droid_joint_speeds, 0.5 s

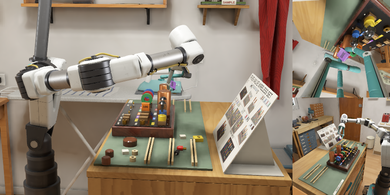R joints 114 42 -95 81 -40 74 35, 590 2 216, -10 71 -69, -99 -5 10, 53, tips 0 54 154, 22 7 204, -21 6 204. Torso joints 239. Base. Camera 610 -1574 527, -8 97 -23, 100 9 1

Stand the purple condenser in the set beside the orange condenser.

[0.19, 0.43, -0.31, 0.85, 0.07, -0.67, 1.70, 0.78, 0.000, 0.000, 0.000, 0.000, 0.000, 0.000, 0.000, 0.000, 0.000, 0.000, 0.000, 0.000, 0.000]
